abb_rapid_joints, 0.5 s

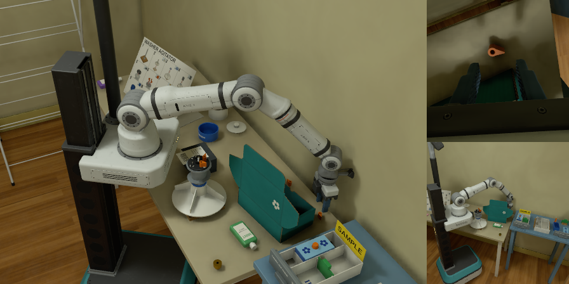R joints 1 67 66 0 47 -23, 741 -15 78, 0 0 -100, 37 -93 0, 44. Torso joints 558. Base. Camera 543 -1367 1409, -12 77 -62, 99 16 1
MoveAbsJ [1.3,67.4,65.7,0.3,46.7,-23.2], vmax, fine, tool0;
g_MoveTo 43.7;
Set_torso [557.6];
Set_base [0.0,0.0,0.0];

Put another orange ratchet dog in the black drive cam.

MoveAbsJ [1.1,73.4,61.7,0.3,44.8,-15.8], vmax, fine, tool0;
Set_base [-0.3,0.0,0.0];
